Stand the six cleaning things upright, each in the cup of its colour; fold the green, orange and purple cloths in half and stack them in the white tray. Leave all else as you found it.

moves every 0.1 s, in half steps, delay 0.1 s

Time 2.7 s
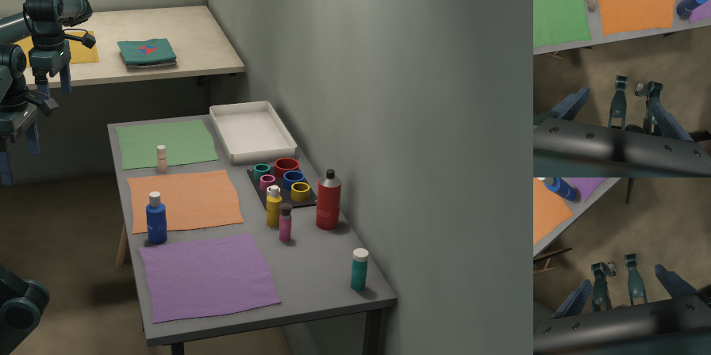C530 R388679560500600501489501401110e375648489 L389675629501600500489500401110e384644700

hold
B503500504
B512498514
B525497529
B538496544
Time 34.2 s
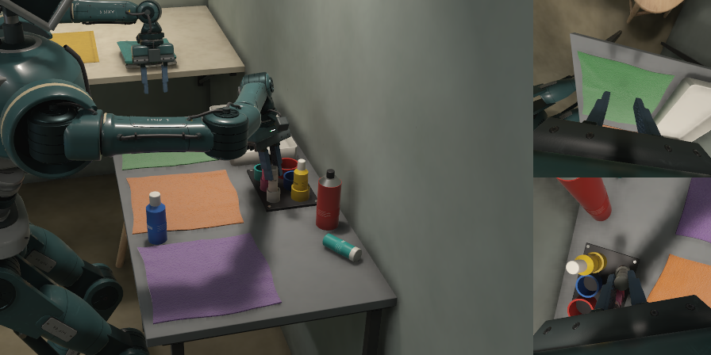C530 R510721626519596482429501429021e486660562 L430709722507597475597500526042e352657729

R499510501
R499512501
R500514500
R499512501
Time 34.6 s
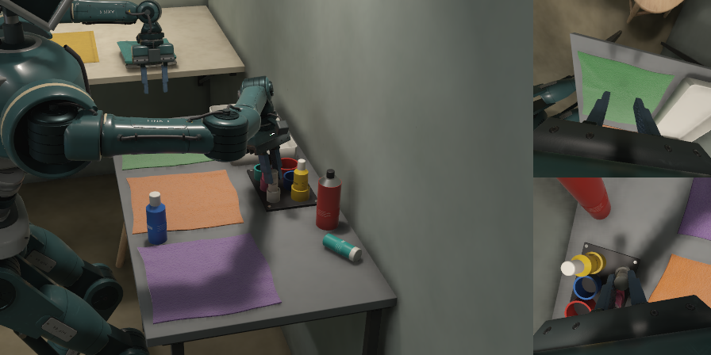C530 R510723626519596482429501429021e486661562 L430709722507597475597500526042e352657729

R499510501
hold
R500500500
hold
hold
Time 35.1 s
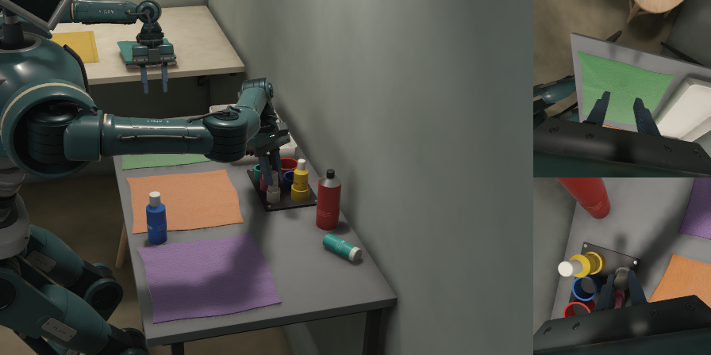C530 R510724626519596482429501429021e486662562 L430709722507597475597500526042e352657729

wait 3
R499500501500500500515
R499500501500500500510
hold
hold
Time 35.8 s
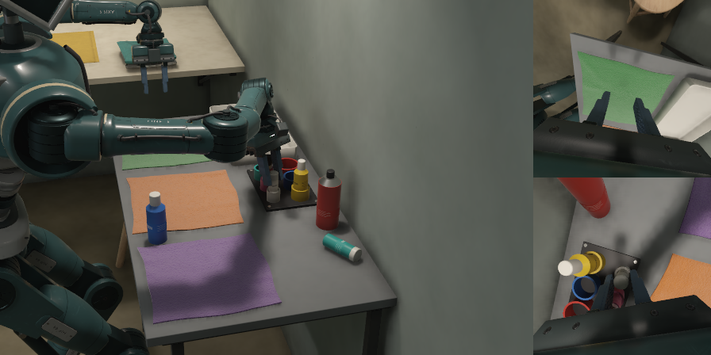C530 R510724626519596482429501429029e486662562 L430709722507597475597500526042e352657729

R501498499
R500486500
R499466499
R490438493500504500500
R477422486501508501528
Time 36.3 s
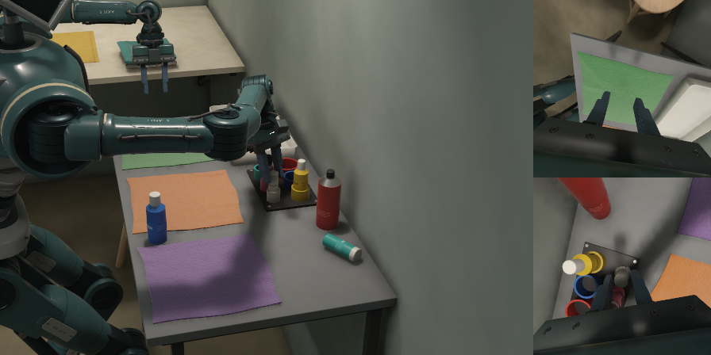C530 R510721626519596482429501429031e486660562 L430709722507597475597500526042e352657729

R448436467501518501500
R422462451500524500500e506474453 Le500502500
R408480443499528501500e503468453
R402486440499530501500e500458453
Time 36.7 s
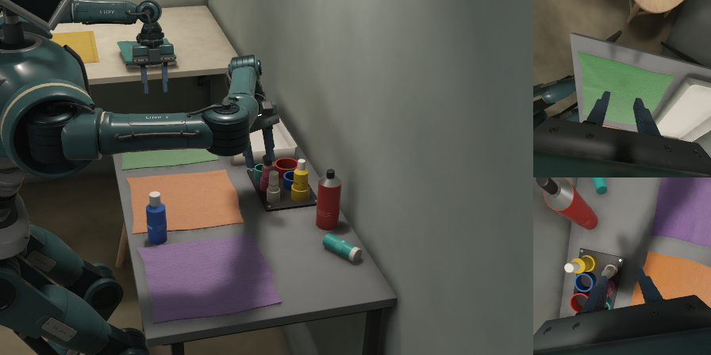C530 R500708620517597481422501437054e487654555 L430709722507597475597500526042e352657729

R402488440499532501500e499468455
R402488440499532501500e496468463
R401490442499532501500e495464465
R399490440500532503500
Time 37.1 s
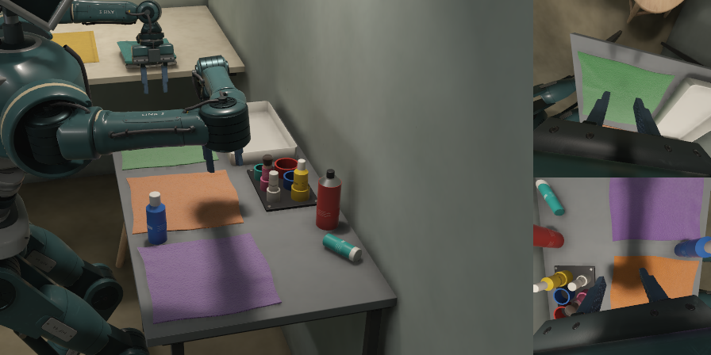C530 R483705609513597478412501453059e487647545 L430709722507597475597500526042e352657729

R399490440500532503500
R404488442500530503500
R405490443499530501500
R411494448499528501500
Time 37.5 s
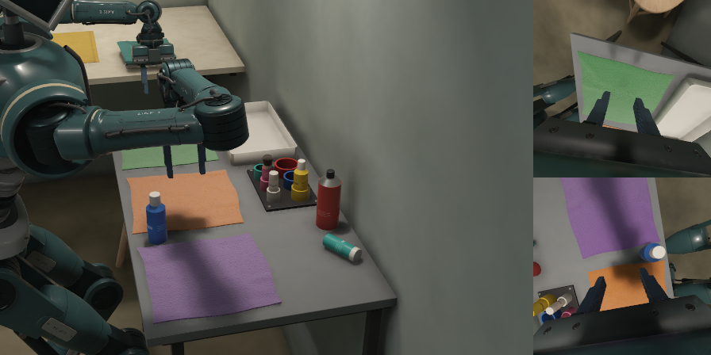C530 R460703595506597475403500476059e486643539 L430709722507597475597500526042e352657729

R435506463499520501500e500496494
R463514478500512503500e500500494
R483512492500506503500
R494506497
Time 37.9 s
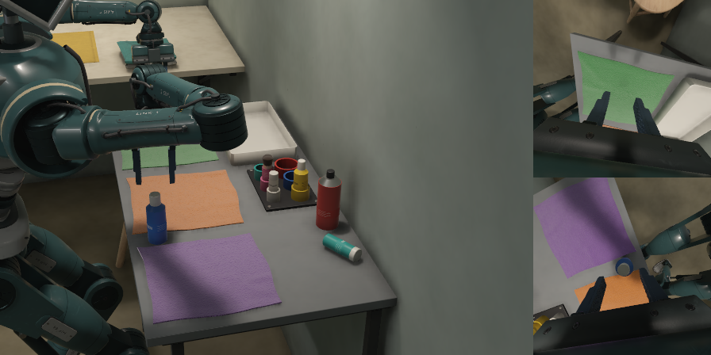C530 R446703587502597474400500491059e485642537 L430709722507597475597500526042e352657729

hold
R500500500500500500500
R499502499
R501508493
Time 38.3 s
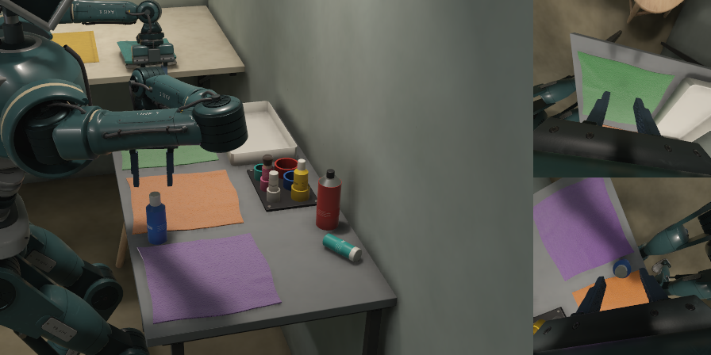C530 R446704586501597474400499492059e485643537 L430709722507597475597500526042e352657729

R504518487499500499500
R503538489
R501556496
R501564499
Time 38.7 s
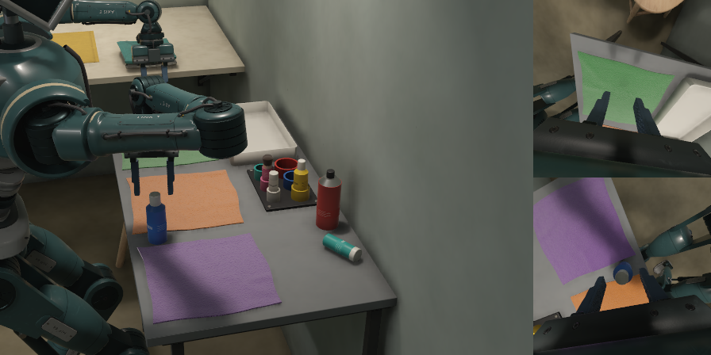C530 R446709584502596474400500492059e486645535 L430709722507597475597500526042e352657729

R501562499
R500550500
R500534500
R500518500
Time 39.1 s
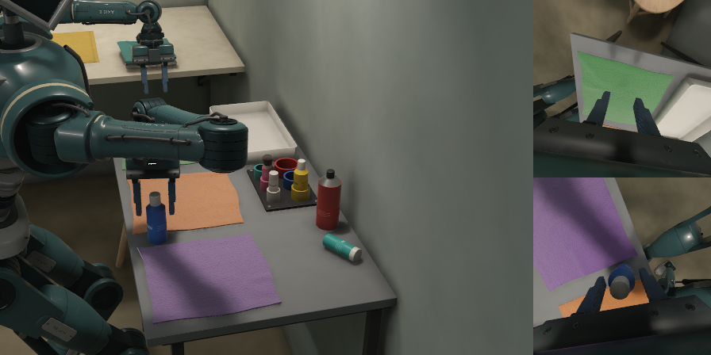C530 R446721584502596473400500492059e486653537 L430709722507597475597500526042e352657729

hold
hold
R500498500501500499471
hold
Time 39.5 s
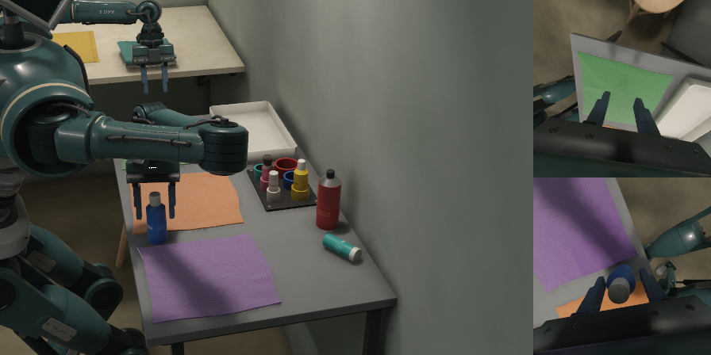C530 R446723584502596474400500492059e486654537 L430709722507597475597500526042e352657729

R500500500
hold
hold
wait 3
R500488500
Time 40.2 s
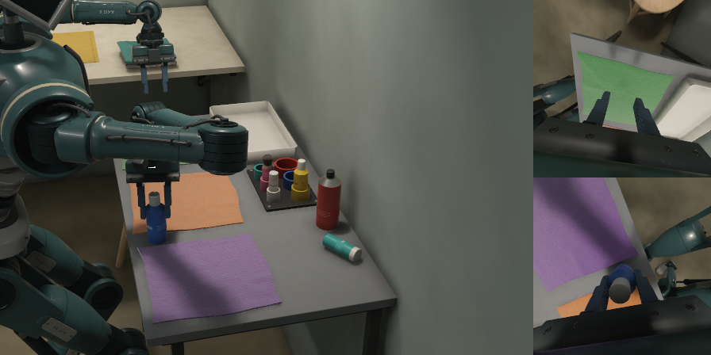C530 R446723584503597474400501492041e486654537 L430709722507597475597500526042e352657729

R503472503500498500500
R516448512500494500500
R530434523500488500500
R553444540500480500500e499462507
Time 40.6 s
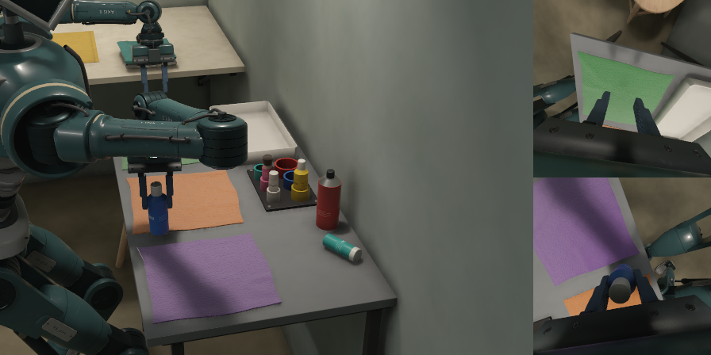C530 R448715586503597474401500489041e486651536 L430709722507597475597500526042e352657729

R573462553499472501500e500472517
R584474560499468501500e501480525
R585476562500466500500
R582476562501468499500
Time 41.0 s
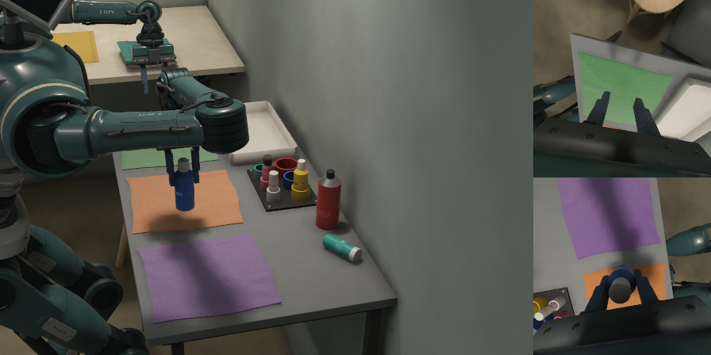C530 R463707597507597475405499469041e486645539 L430709722507597475597500526042e352657729

R584476563501468499500
R585478564501466499500
R586478563500466500500
R584478563500468500500
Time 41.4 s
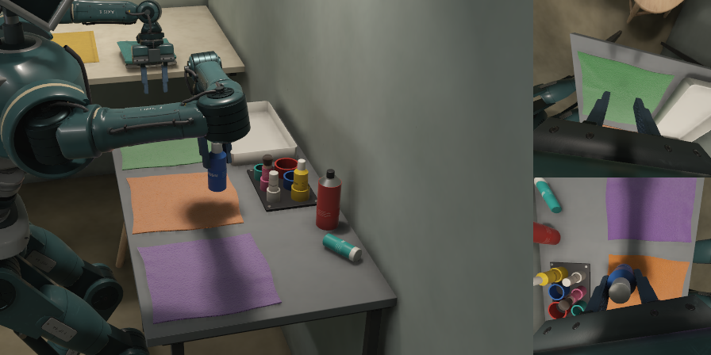C530 R478703608512597478413499450041e486643546 L430709722507597475597500526042e352657729

R584476563501468499500
R584476563501466499500
R584476563501466499500
R584478563500468497500
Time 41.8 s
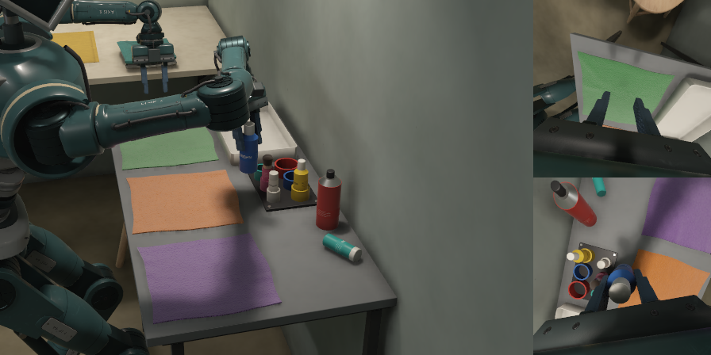C530 R496698622517597481427499431041e486642556 L430709722507597475597500526042e352657729

R584478563500468497500
R582478564501466499500
R579484562501468499500
R563504549501474499500
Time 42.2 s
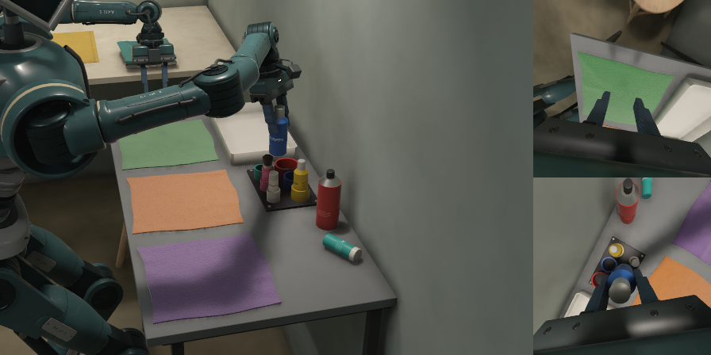C530 R513694635521597486446499416041e483642569 L430709722507597475597500526042e352657729

R545528534500482497500
R524546518500490497500
R510554507
R501558501
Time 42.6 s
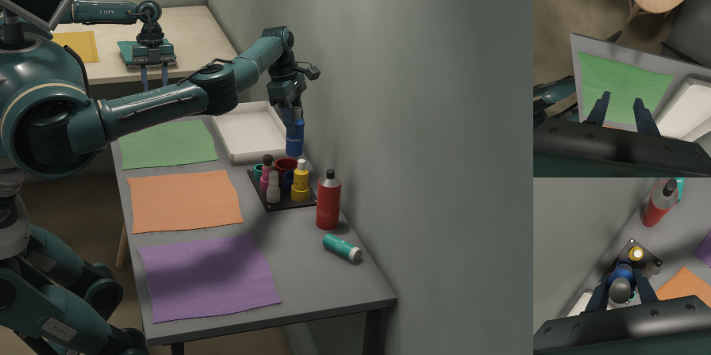C530 R523699643523597489458500409041e480645579 L430709722507597475597500526042e352657729

R500558500
R500548500
R499536501
R497518500
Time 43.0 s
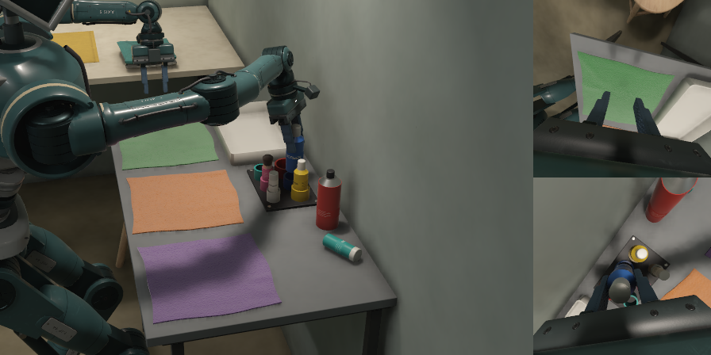C530 R523710643523597489458500409041e481651579 L430709722507597475597500526042e352657729

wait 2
R500500500
hold
R500504500
R501506499
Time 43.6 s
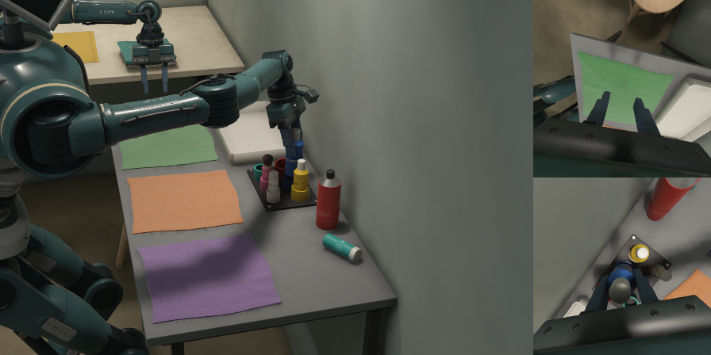C530 R523712643523597489458500409041e481652579 L430709722507597475597500526042e352657729

R501510499
R500512500
R500512500
R500510500
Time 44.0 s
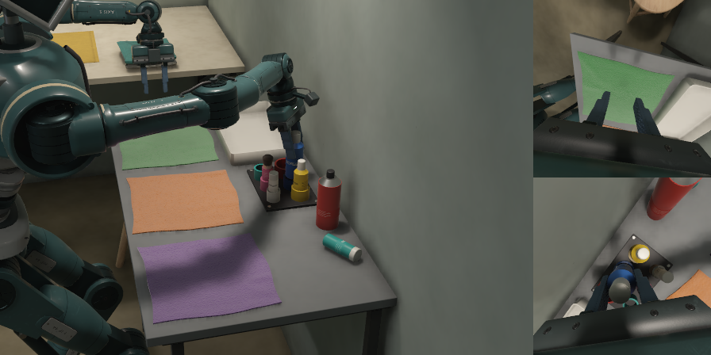C530 R523714643523597489458500409041e481653579 L430709722507597475597500526042e352657729

R500510500
R500510500
R500512500
R500512500
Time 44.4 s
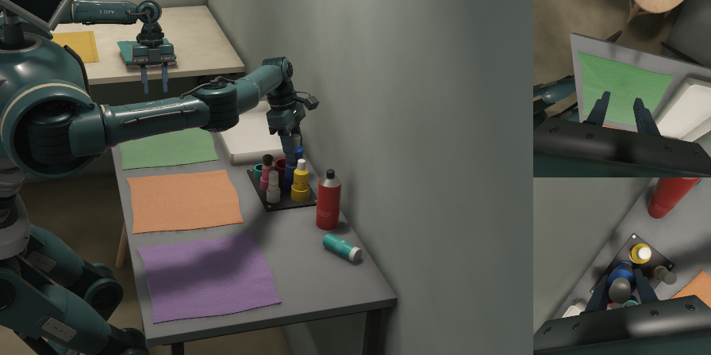C530 R523716643523597489458500409041e481655579 L430709722507597475597500526042e352657729

R500510500
R500510500
R500512500
R500512500
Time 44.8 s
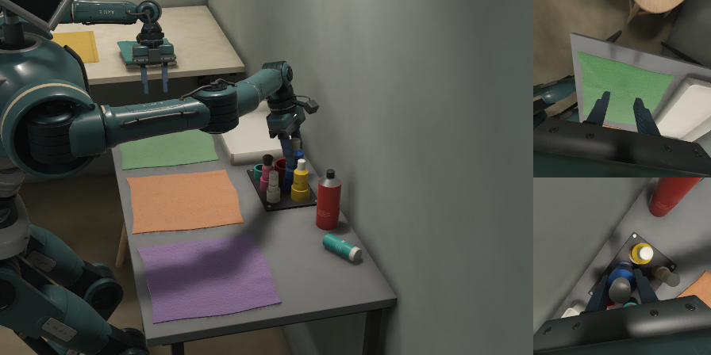C530 R523719643523597489458500409041e481656580 L430709722507597475597500526042e352657729

R500510500
R500510500
R500508500
R500500500
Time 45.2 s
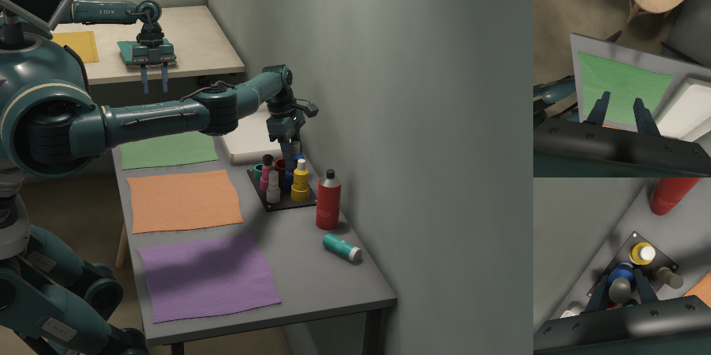C530 R523721643523597489458500409041e480657580 L430709722507597475597500526042e352657729

hold
hold
hold
hold
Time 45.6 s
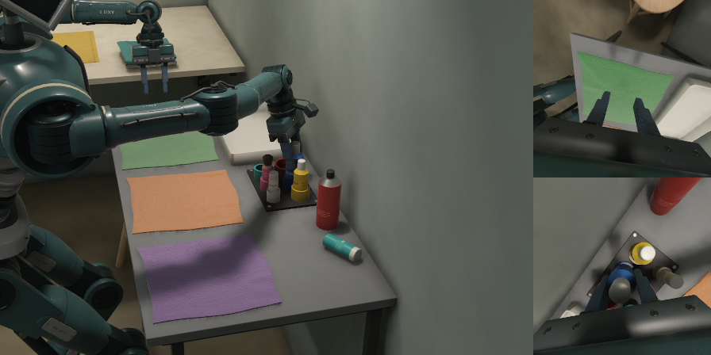C530 R523721643524597489458500409041e480657580 L430709722507597475597500526042e352657729

hold
R500500500500500500514
R500500500499500501510
hold
hold
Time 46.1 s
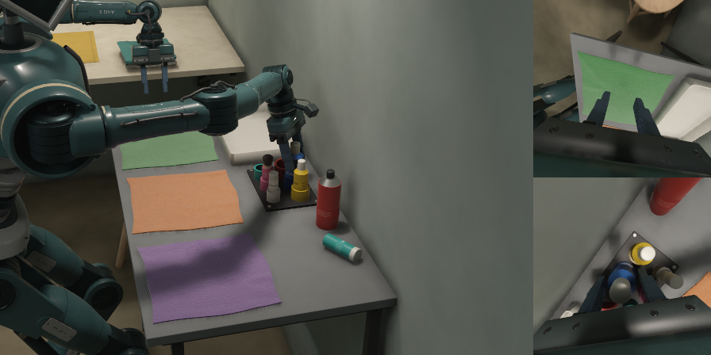C530 R523721643523597489458500409051e480657580 L430709722507597475597500526042e352657729

hold
R500490500
R500476500
R501450499
R501426496500498500518
